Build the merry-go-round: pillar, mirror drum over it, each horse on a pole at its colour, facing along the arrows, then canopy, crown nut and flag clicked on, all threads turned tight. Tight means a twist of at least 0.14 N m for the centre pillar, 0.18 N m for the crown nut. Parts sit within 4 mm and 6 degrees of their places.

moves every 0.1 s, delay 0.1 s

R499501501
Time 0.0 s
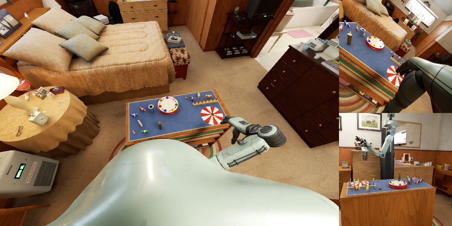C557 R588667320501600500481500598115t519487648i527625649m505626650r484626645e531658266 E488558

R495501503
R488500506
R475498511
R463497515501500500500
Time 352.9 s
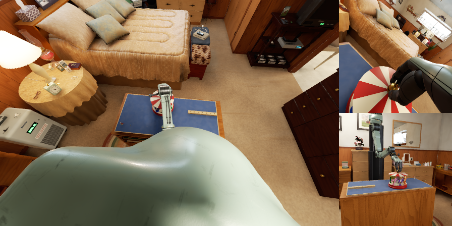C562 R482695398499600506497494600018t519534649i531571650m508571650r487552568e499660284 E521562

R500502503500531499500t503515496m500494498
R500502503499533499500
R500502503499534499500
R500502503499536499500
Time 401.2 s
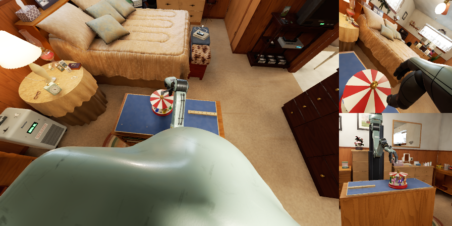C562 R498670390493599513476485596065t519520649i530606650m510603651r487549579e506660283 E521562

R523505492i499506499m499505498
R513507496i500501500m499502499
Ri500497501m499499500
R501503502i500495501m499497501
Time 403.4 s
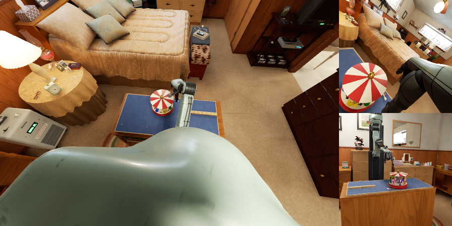C562 R507671386494599513476486596079t519490648i522623649m507555600r487549579e509661280 E521562

Ri499500500m500499495
R500502503t500501500i499498500
R502503509499502501500t500504501i500495501
R504504516498504502500t500507501i500492501
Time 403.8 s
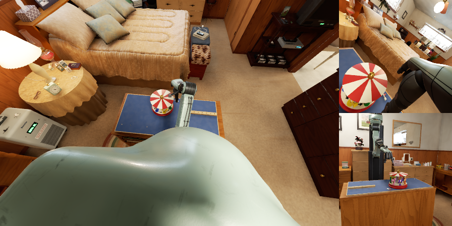C562 R507671386494599513476486596081t520488648i520624649m508552590r487549579e509661280 E521562

R507506526497507504500t500509501i500491501
R510509534497510505500t500511500i500490500
R512514536496513506500t500511500i500490500
R512518535496514507500t500510500i500490500
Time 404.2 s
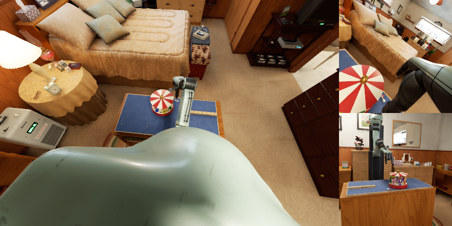C562 R509673396489599510487489599065t520498649i520612650m508552590r487549579e510658288 E521562

R512523531497515508500t500509499i500490495
R513529526498515508500t500510494i500490490
R513538520498515508500t501511486i501490485
R512546515498514508500t502510483i502491486
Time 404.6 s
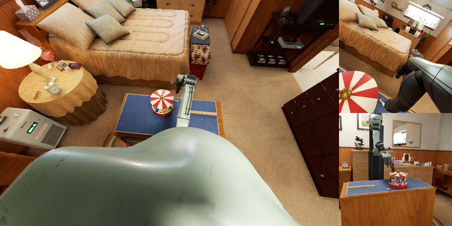C562 R514682409479598507509495599044t520512647i520597645m508552590r487549579e512654297 E521562

R509551510499512507500t502507486i502491491
R507553505500510505500t501507493i502491496
R505555502500508503500t500509497i501494499
R504555501500506502500t500509499i501495500
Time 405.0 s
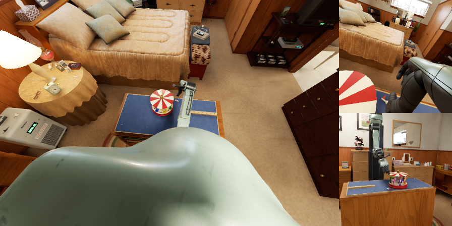C562 R518702413470595509527500596026t522524629i522585630m508552590r487549579e513653297 E521562

R502550501t499499500i500498499m500500499
R502544501501502501500t500497500i500499500m500501500
R501534502t501500500i500499500
R501523502t501504500
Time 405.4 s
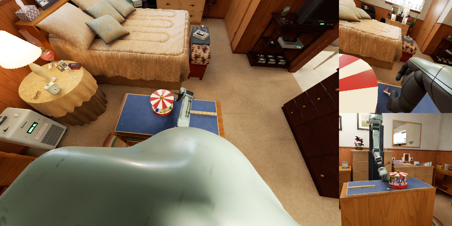C562 R519723413468594511533501594020t522528629i523581630m508552589r487549579e514653299 E521562

R500512502t500505500
Rt500503499i500496499m500500499
R501504502t500508497i501491497m500500496r500500497
Rt500501500i500500501m500499500r500500501
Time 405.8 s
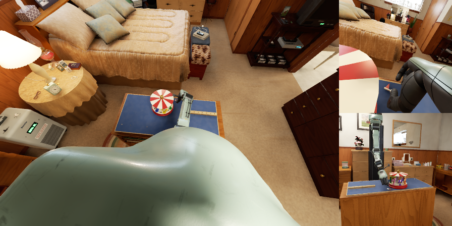C562 R519728413468594511533500594015t522532629i523579630m508553589r487549579e514652300 E521562

hold
Ri499505502m500500502
hold
hold
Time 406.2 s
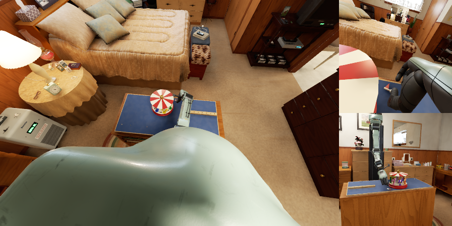C562 R519728413468594511533500594013t522533628i523579631m508552589r487549580e514652300 E521562

hold
hold
R500505503
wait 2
R501503503
hold
R501504503
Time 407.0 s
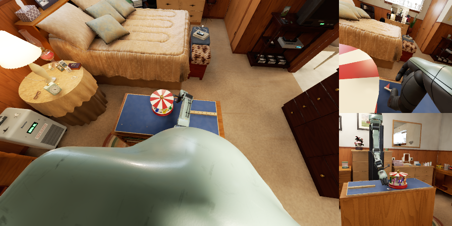C562 R519729413468594511533500594013t522533629i523580631m508552589r487549580e514652300 E521562

R501508503
R501514503
R501520503500501500500
R501524504
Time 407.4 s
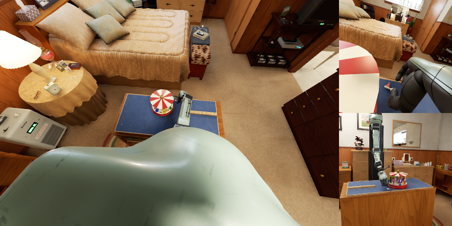C562 R519732413468594511533500594013t522533629i523580631m508552589r487549580e514651301 E521562

R500523505
R501520505
R501516505
R501513504
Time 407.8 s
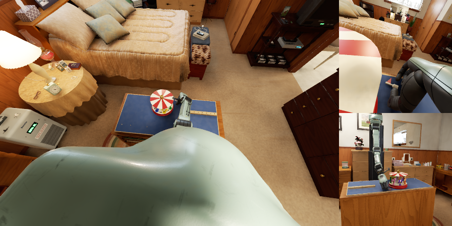C562 R519740414468594512534500594013t522533629i523580631m508552589r487549580e516647307 E521562

hold
R501507503
Rt500501500i500499500
Rt500505500i501495500
hold
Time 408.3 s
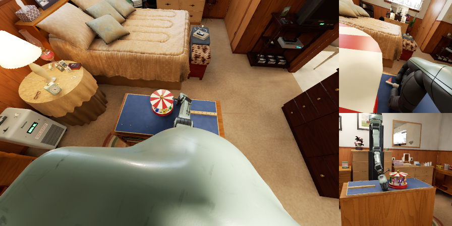C562 R519740414468594512534500594013t522533628i523579630m508552589r487549580e516646309 E521562

Ri501495500
Ri500495500
Ri500495500
Rt499502500i500495500
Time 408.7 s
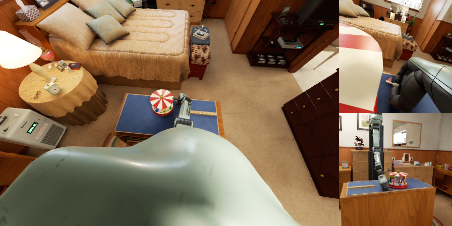C562 R519741414468594512534500594006t523537628i524572631m508552589r487549580e516646309 E521562

Rt499503500i500495500
Rt500503500i501495500
Rt500504500i501495500
Rt499500500i500499499
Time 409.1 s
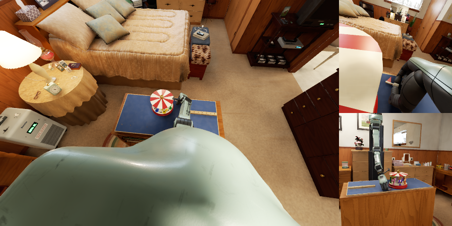C562 R519740414468594512534500594002t523539628i525567631m508552589r487549580e516646309 E521562

Rt500502499i500498498m500500499r500500498
Rt500503499i500497498m500500496r500500496
Rt500504499i501496498
Rm500500496r500500496
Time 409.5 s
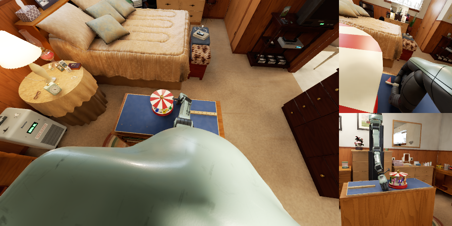C562 R519741414468594512534500594001t523539628i525566630m508553587r487549577e516646309 E521562

Rm500500496r500500497
Ri500497499m500500496r500500497
Rm500500496r500500497
R501503504
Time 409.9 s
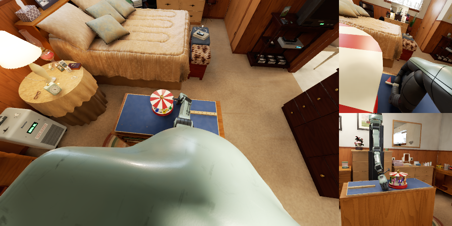C562 R519741414468594512534500594001t523539628i525566630m508553582r487549573e516646309 E521562

R501500504t500504499m500501497r500501497
R501497503
R501495502t500503499i500498499m500501500r500501499
R501494500500498500500m500499502r500500501
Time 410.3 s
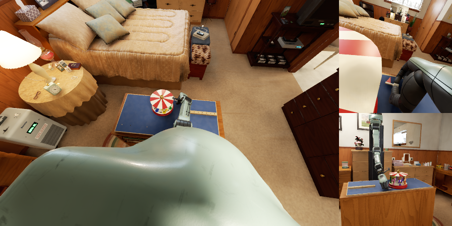C562 R519738414468594512534500594001t522540628i525566631m508554578r487550570e515647306 E521562

R502495497500494500500m500499503r500500502
R503497490499489500500
R504498484499484501500
R505499478500480501500
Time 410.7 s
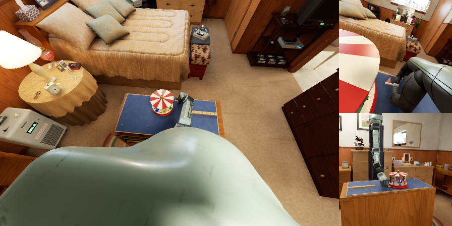C562 R519735409467594507523501597001t522540628i525566631m508553581r487550572e516650302 E521562

R505499475501476501500
R505501472500474501500t501503499i500497499
R505502472499474501500t501504499i501496499
R506504472499475501500m500500499r500500499
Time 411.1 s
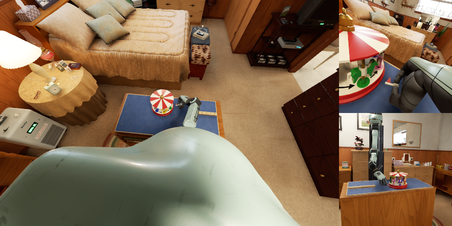C562 R521733396467594496487500599000t522540628i525566631m508553581r487550572e520652298 E521562

R506506471499475501500t501505499i501495498m500501498
R505507471499475501500r500501498
R505507473499475500500m500500498
R505509478499477500500
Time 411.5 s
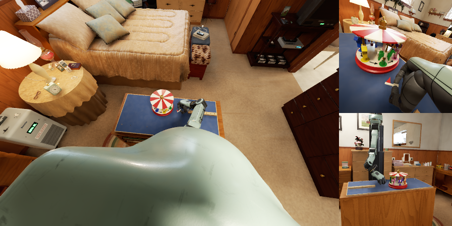C562 R523734382470594484452500587000t522540629i525566631m508554579r487551570e525650299 E521562

R504511483499480501500
R504511490499486500500
R503511496499492500500t501504498i501496498
R502509500499496500500t501503498i500497498
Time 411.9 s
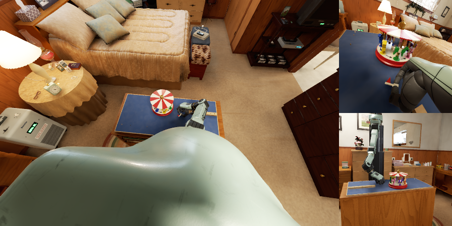C562 R524737374476594477431500572000t522540629i525566631m508553578r487551570e530646304 E521562

Rm500500502r500499501
Rt501503499r500499502
Rm500500503
Rr500500502
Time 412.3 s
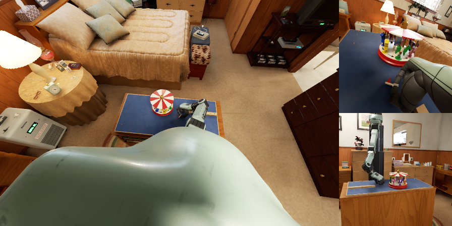C562 R524738373476594476429500571000t523540629i525566631m508553580r487550571e531644306 E521562

hold
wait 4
R501504503
hold
hold
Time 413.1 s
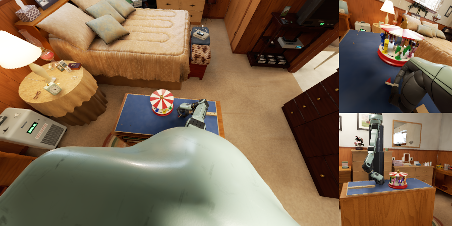C562 R524738373476594476429501571000t523540629i525566631m508553581r487550573e531644305 E521562

R502505504
hold
R502508505
R502512505
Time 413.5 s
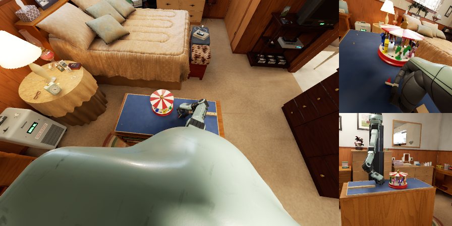C562 R524738373476594476429501571000t523540629i525566631m508553581r487550573e531644305 E521562

R502513505
R503511506t500503499i500498499
Rt500501500i500499500
R502506505501500500500t500499500i500501500
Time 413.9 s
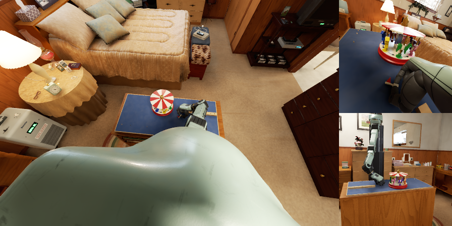C562 R524740373476594476429501571000t523540629i525566631m508553581r487550573e532641309 E521562

R502507505
Rt500499500
Rt500498500i500501499
Rt500496500i499503499
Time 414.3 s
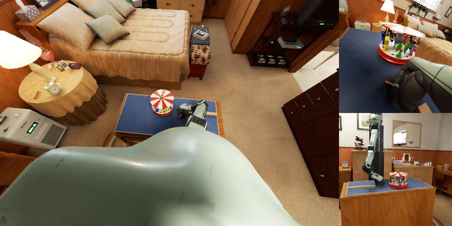C562 R524740373476594476429500571002t523539629i525567631m508553582r487550573e532642309 E521562

R502506505t500492501i499509500m500500502r500499502
Rt500489502i499512500m500500503r500499504
Rt500488501i499510500r500499505
Rt499490501m500500505r500499504
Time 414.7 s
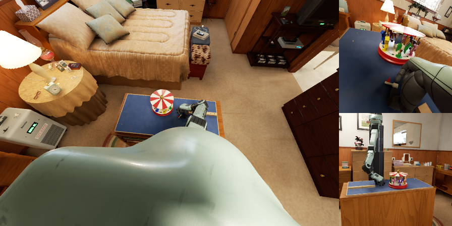C562 R524740373476594476429500571013t523532629i524576631m508553583r487549575e532642308 E521562

Rt499494500m500500505
Rm500500504r500500502
Rt500503500
Rt500503500
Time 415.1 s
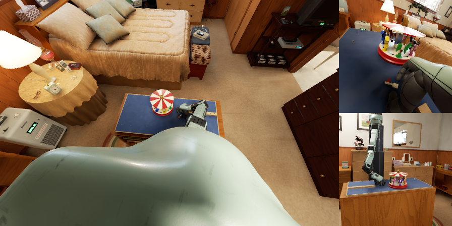C562 R524740373477594476429500571023t523524629i523581631m508553589r487548579e532642308 E521562

Rt500504500
Rt500505500
Rt500502499i500498499r500500499
Rt500503499i501496499m500500496r500500496
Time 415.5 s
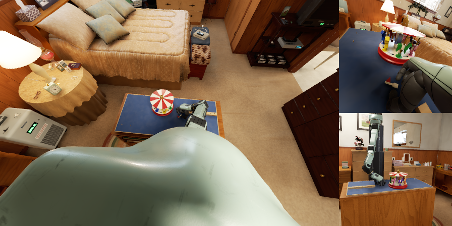C562 R524740373477594476429500571019t523529629i523581631m508553589r487549580e532642308 E521562

Ri500497499
Rt500502500m500500496r500500496
Rt499501501i499503501m500500504r500500503
hold
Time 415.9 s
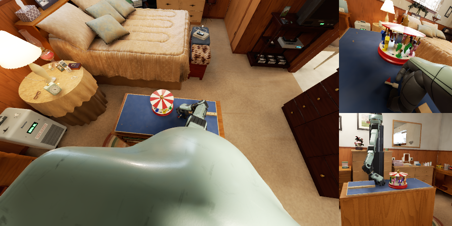C562 R524741373476594476429500571015t523532628i523578629m508553585r487549575e532642308 E521562

hold
R502505504502500498500m500500501
R501503503505499496500
R500500501508499493500
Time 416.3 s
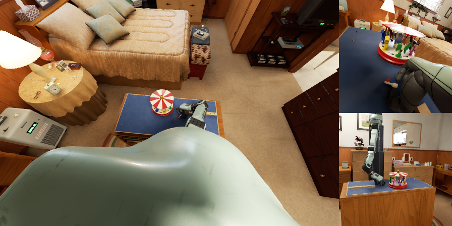C562 R524740373479595479429500571016t522532629i523581631m508553590r487549579e531644306 E521562

R500499501510499491500
R499499500511499490500
R500501500512499489500
R500502501513499488500
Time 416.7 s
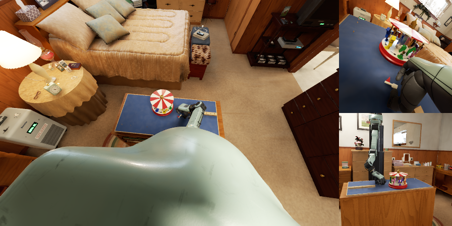C562 R525739374493600494428499569016t522532629i523581631m508553590r487549579e522655292 E521562

R500502501514500487500
R499502501514500487500
R499503500513499488500
R500503500513499488500
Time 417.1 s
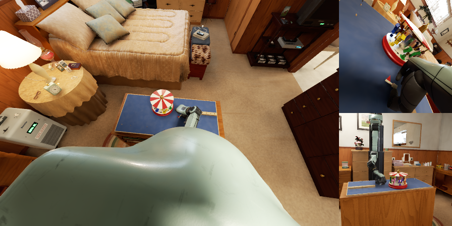C562 R525738374512598514427499569016t522532629i523581631m508553590r487549579e514661277 E521562

R500503500514499487500
R500503500514499487500
R500503500514499488500
R499503500514499488500
